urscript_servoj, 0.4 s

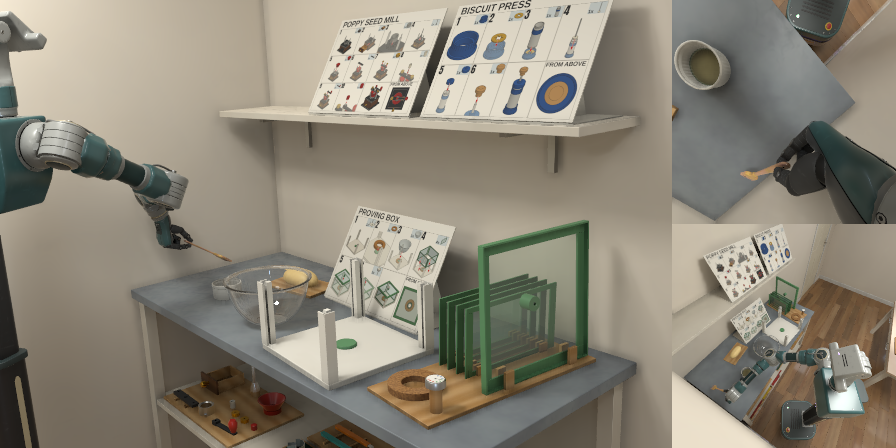R joints 60 16 -79 67 39 -75 -101, 673 -76 138, 80 -35 -49, -44 20 -87, 0, tips 15 38 124, 17 53 125, 7 45 63, -10 43 56, -22 41 51. Torso joints 907. Base. Camera -1247 -1381 710, 90 36 -23, 36 -93 -5
servoj([1.0547, 0.2871, -1.3832, 1.1678, 0.6859, -1.3028, -1.7594])
rq_move(255)
set_thumb([0.015, 0.038, 0.124])
set_index([0.017, 0.053, 0.125])
set_middle([0.007, 0.045, 0.063])
set_ring([-0.010, 0.043, 0.056])
set_little([-0.022, 0.041, 0.051])
set_torso([0.907])
set_base([0.000, 0.000, 0.0000])

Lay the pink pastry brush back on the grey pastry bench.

servoj([1.0630, 0.1799, -1.3666, 0.9534, 0.6754, -1.2669, -1.7236])
rq_move(254)
set_thumb([0.016, 0.047, 0.121])
set_index([0.018, 0.044, 0.121])
set_middle([0.007, 0.044, 0.063])
set_little([-0.021, 0.041, 0.052])
